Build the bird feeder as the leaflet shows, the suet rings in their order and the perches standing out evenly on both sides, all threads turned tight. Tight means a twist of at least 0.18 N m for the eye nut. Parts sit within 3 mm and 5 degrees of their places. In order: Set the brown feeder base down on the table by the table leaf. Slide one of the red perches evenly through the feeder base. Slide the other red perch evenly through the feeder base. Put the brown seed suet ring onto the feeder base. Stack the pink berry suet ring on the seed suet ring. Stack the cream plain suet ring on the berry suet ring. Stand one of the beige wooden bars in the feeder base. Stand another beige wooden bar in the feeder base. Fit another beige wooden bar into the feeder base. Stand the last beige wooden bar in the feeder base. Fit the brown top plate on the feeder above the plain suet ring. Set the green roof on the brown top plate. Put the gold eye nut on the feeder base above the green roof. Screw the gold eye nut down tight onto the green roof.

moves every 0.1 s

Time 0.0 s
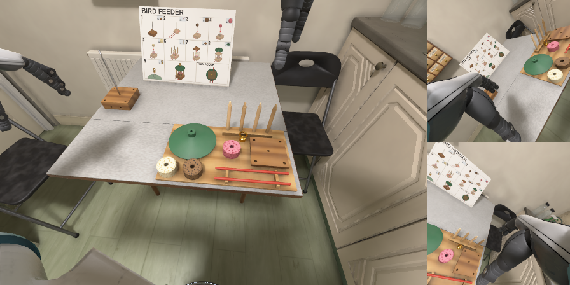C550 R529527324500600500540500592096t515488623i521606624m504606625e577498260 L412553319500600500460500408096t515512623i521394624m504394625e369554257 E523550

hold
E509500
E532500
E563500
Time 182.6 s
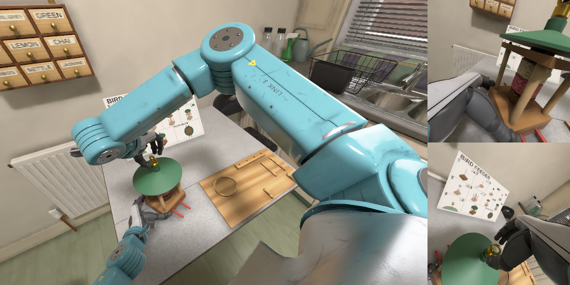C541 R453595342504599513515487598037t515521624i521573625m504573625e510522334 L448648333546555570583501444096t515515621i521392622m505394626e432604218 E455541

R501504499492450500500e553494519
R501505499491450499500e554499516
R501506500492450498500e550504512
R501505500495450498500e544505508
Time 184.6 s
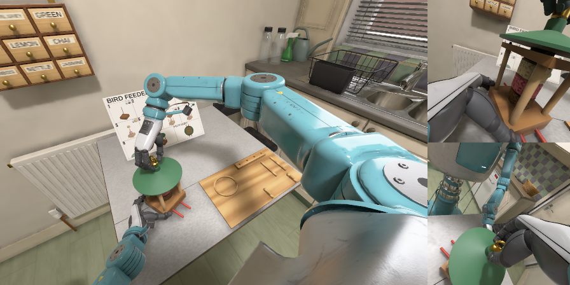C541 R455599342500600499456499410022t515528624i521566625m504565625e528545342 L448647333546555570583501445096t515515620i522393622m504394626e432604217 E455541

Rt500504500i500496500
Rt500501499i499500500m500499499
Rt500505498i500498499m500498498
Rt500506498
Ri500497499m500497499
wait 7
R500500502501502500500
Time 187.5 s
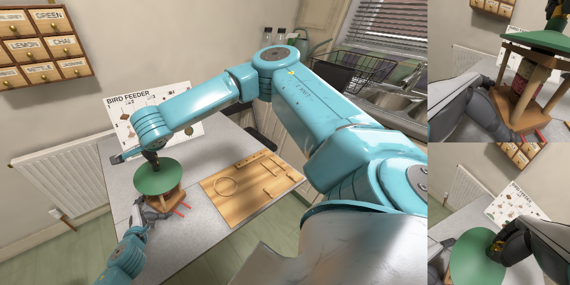C541 R453600342500600500462500593014t514532623i521561625m504562625e530533342 L448648333546555570583501445096t515515620i522393623m504394626e432604218 E455541

R498499501500556500500
R499499500500547499500t501505499i500498499m500498499
R499500500500529499500t500501500i501500500m500499500
R500500500500512500500t500499500i500501500m500501500
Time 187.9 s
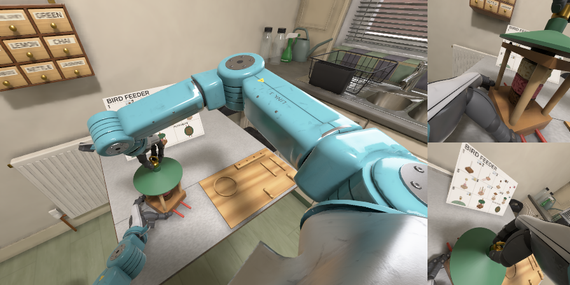C541 R453599342500600501526499597015t514532624i521561625m503563625e514535338 L448648333546555570583501444096t515515620i522393623m504394626e432604218 E455541

R500499500500502500500t500498500i500502500m500501500
R500500499500488500500i499503500m500501499e508494503
R500500499500466500500i500502500
R502500499500450499500
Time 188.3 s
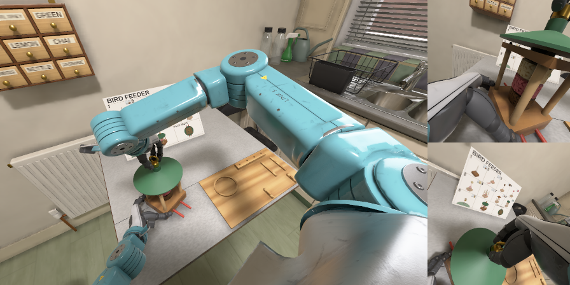C541 R453599342500600501506499600019t514530624i521564625m503565625e519533340 L448647333546554570583501444096t515515620i522393623m504394626e432604218 E455541

R502500500500445499500m500501500e548495512
R502501500499444500500t501499500i500501500
R502500499499444500500e551498506
R503500500499447500500
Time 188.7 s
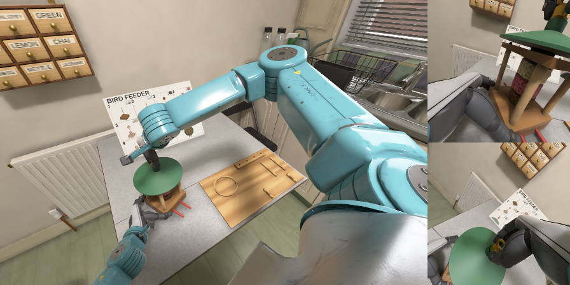C541 R454599341501600501431500573021t515530624i521564625m503565625e539532343 L448648333546555570583501444096t515515620i522393623m504394626e432604218 E455541

R502500500499453500500t500499500e529496500
R501500501499458500500i500501500
R501500502499462500500e509494499
R501500503499465501500i500501501
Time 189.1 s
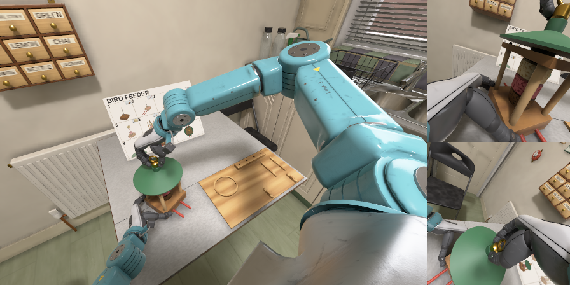C541 R455600341502600500401502517022t515529624i521565625m503566625e547530343 L448648333546555570583501444096t515515620i522393623m504394626e432604218 E455541

R499499502500466501500t500499501
R499500502500465500500m501501500e495526503
R500500501500460500500e489536503
R501501501500456500500e480535501
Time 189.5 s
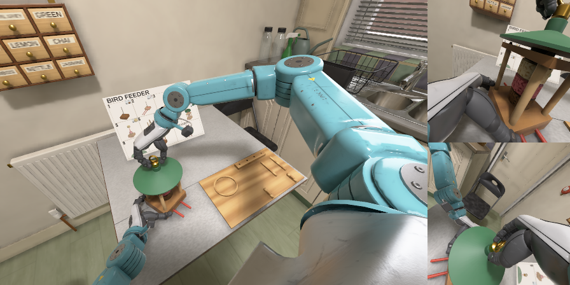C541 R455599342501600501407501464024t515528625i521566626m504566625e545539344 L448647333546555570583501444096t515515620i522393623m504394626e432604217 E455541

R500500501500452500500
R500501501500449500500t501503500i500497500m500499501
R499500501500460500500t501505500i500494500m500496501
R499500501500477500500t500505500m500495500
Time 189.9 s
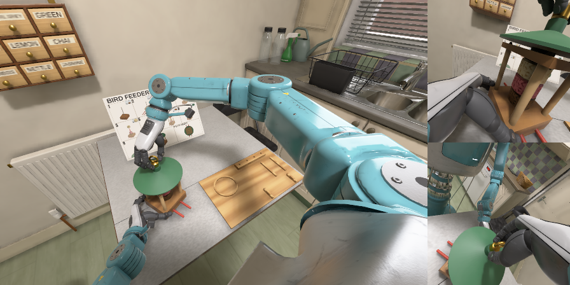C541 R455599342499600500449500414020t515530625i521565626m504565626e531546343 L448647333546555570583501444096t515515620i522393623m504394626e432604218 E455541

Rt500502499i500497499m500499499
R501501501501502499500t500504498i500495498m500500499
R501501500501522499500t501508497i500492497m500500499
R501500500501542500500t501509497m500498499e541492506
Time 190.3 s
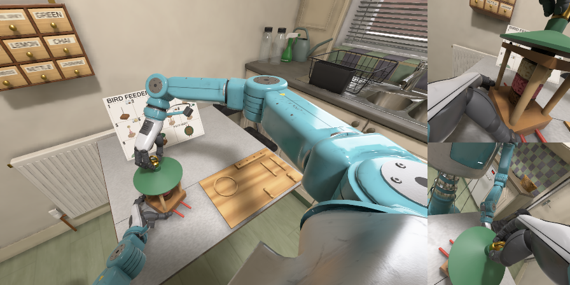C541 R455599342500600501444501417016t515533624i521563626m504563625e532547343 L448647333546554570583501444096t515515620i522393623m504394626e432604218 E455541

R501500500500549500500
R500500499500548501500i499492498e535484502 Lt500495501i498510503
R500500499500545501500
R500499499500541501500
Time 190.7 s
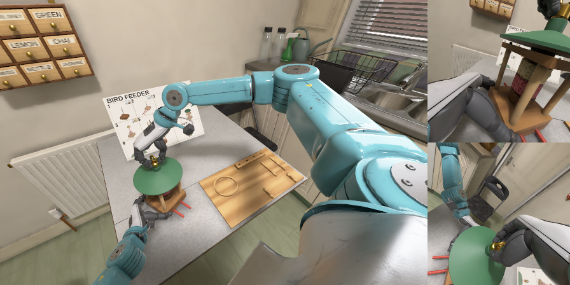C541 R455599342501600501404501472014t514533623i521563626m504562624e547540344 L448647333546555570583501444096t515515620i522393623m504394626e432604218 E455541

R499499499500538501500
R499500498500538501500e502486499
R499500498500539501500t504508499
R498500499500539501500
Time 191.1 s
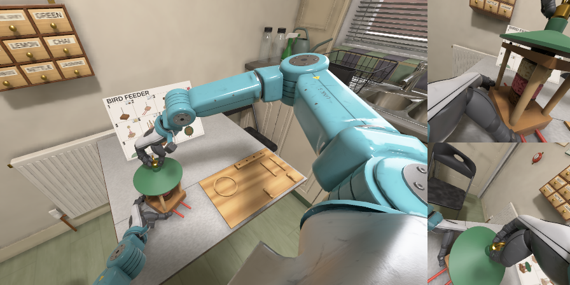C541 R455600342501600501404501528015t514533624i521563626m504562624e548536343 L448648333546555570583501444096t515515620i522393623m504394626e432604218 E455541

R497500500500543501500
R497500500500550500500e467499500
R497500500500555500500
R497500500501556500500
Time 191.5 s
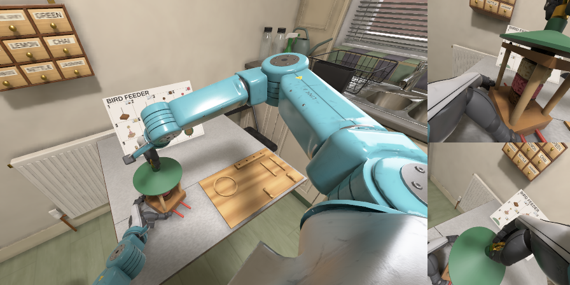C541 R454599342500600500445500584015t514532624i521562625m504562624e536536343 L448648333546555570583501444096t515515620i522393623m504394626e432604218 E455541

R497500500501556500500t505509497e447503490
R497500500500556500500
R498500500500546500500t502505499i500497499e459504487
R499500499500528499500t499500500i500499500m500499500
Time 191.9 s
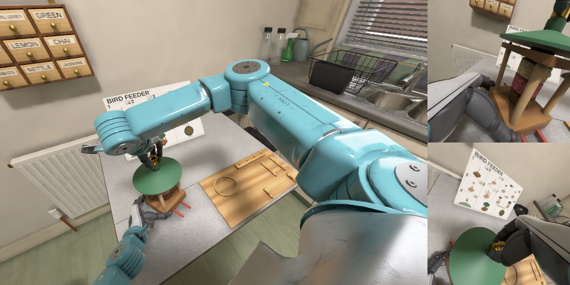C541 R453599342499600500519500598015t514533624i521563626m504562624e517538339 L448648333546555570583500444096t516515620i522393623m504394626e432604218 E455541

R499500499500512499500t500499500i500501500m500501500e488496495
R499501500500502499500t500498500i500501500m500502500
R500500500500485500500t501498500i500502500m500502500e509491503
R501500499500464500500t500498500i500503500m500502500
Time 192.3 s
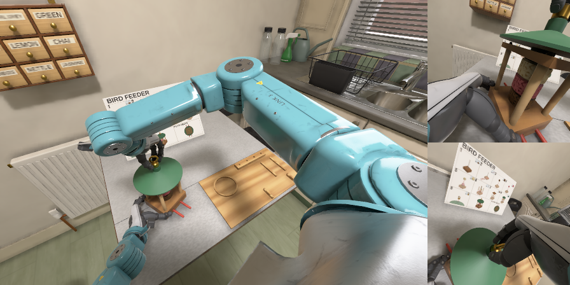C541 R453599342500600501520499598019t513530624i521564626m504565625e516536339 L448648333546555570583501444096t515515620i522393623m504394626e432604218 E455541

R502500499499450499500m500502500
R502501499499445499500t500498500m500501500
R502501499500444500500t501498500
R502500500500444500500
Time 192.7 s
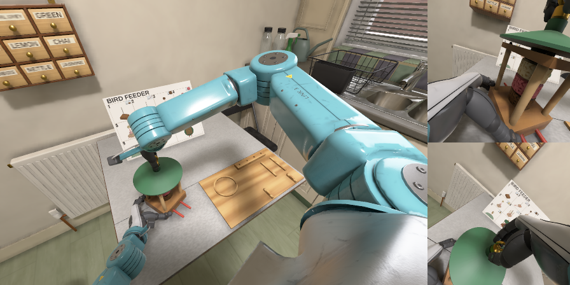C541 R454599341501600501446500584023t514528624i521566626m504566625e535535343 L448648333546555570583501444096t515515620i522393623m504394626e432604218 E455541

R502500501499448500500e542498502
R502500501499453500500t501500500m500500501
R502500501499457500500
R501500502499461500500
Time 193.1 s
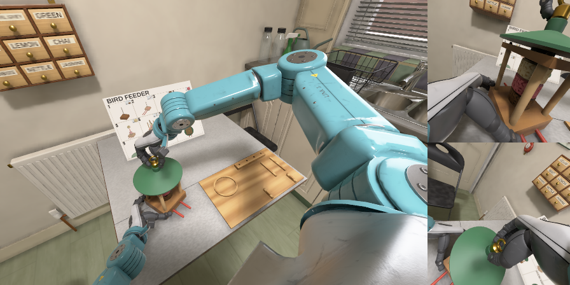C541 R454600341501600501406501535024t515527624i521566626m504566625e548534343 L448648333546555570583501444096t515515620i522393623m504394626e432604218 E455541

R500499502499463500500
R500500502500464500500
R500500502500462500500e492521501
R500500502500458500500e484531501
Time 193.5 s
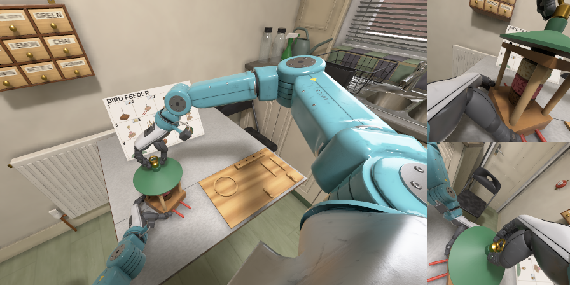C541 R455599342501600501404501474024t515527624i521566626m504566626e547539344 L448648333546555570583501445096t515515620i522393623m504394626e432604218 E455541

R500501501499454500500
R500501501500450500500
R499499501500452500500t500504500i500495500m500496500
R500500500500467500500t500505500i500498500m500494500
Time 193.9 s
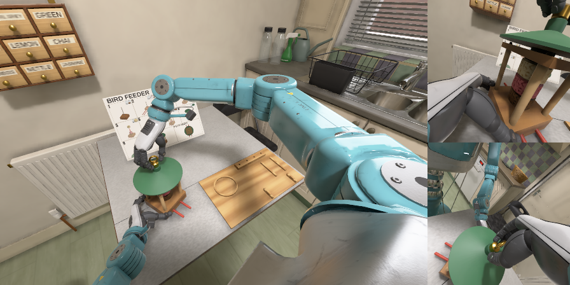C541 R455599343500600500443500418023t515528624i521566626m504565626e532547343 L448647333546555570583501445096t515515620i522393623m504394626e432604218 E455541

R500500500500483500500t500505500
Rt500501499i500497499m500500499
Rt501504498i500494498m500499498
R500501501501500499500
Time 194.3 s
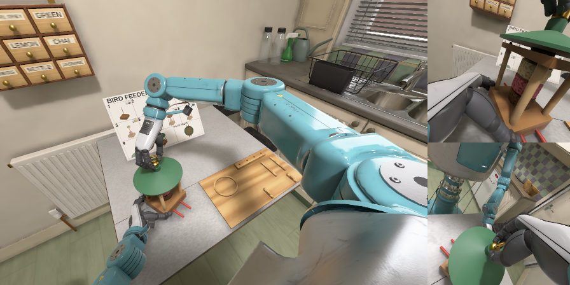C541 R455599342499600500456500410017t515532624i521564625m504563625e528547342 L448648333546555570583501445096t515515620i522393623m504394626e432604218 E455541

R500500501t500503500
Rt500503500m500498500
Rt500505499i499494499
R501500501500502500500t500506498m500497499
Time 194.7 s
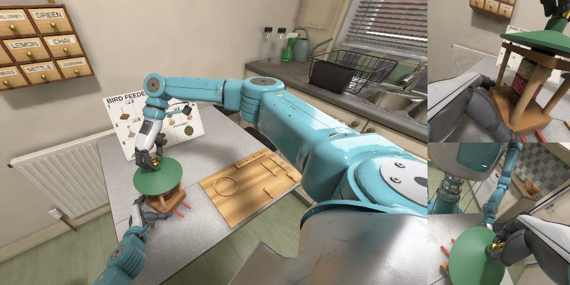C541 R455599343500600501456501410015t516533624i521563625m504563625e528547342 L448648333546555570583501445096t515515620i522393623m504394626e432604218 E455541

R502500501500511500500t500507498i499493498
R501501501500530500500i500492498e531495505
R501501501501546500500
R501500500500550500500
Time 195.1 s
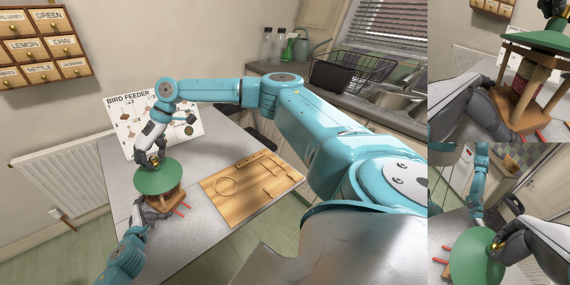C541 R455599342501600501419502441014t514534623i522563626m504562625e538545344 L448648333546555570583501445096t516515620i522393623m504394626e432604218 E455541

R501500500500548501500t502506498
R500500500500545501500e523485500
R500500500500542501500
R500500500500540501500
